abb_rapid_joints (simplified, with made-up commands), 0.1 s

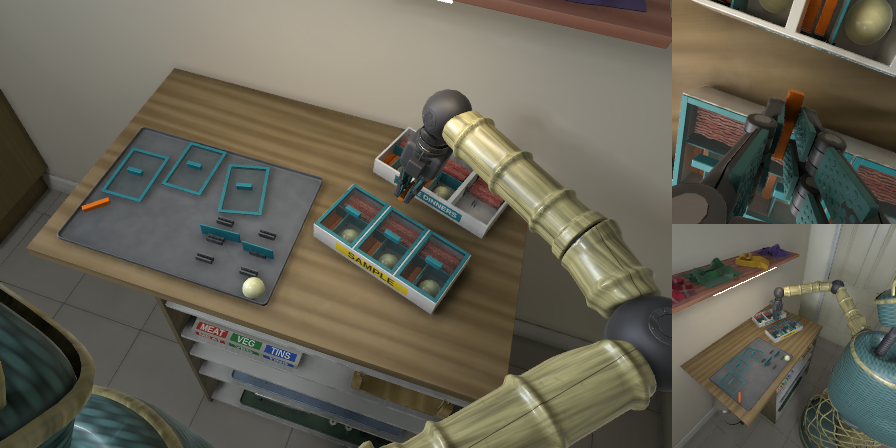R joints 114 58 66 99 -73 -78 64, 765 -344 110, 5 13 -99, -45 -88 -14, 12. Torso joints 592. Base. Camera 43 -258 954, 58 5 -82, 16 -99 5
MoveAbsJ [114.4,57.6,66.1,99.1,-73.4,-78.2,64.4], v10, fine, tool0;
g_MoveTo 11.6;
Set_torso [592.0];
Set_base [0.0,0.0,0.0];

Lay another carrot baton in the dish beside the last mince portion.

MoveAbsJ [114.4,59.8,65.5,95.0,-73.2,-78.3,59.2], v300, fine, tool0;
g_MoveTo 9.0;
Set_torso [591.0];
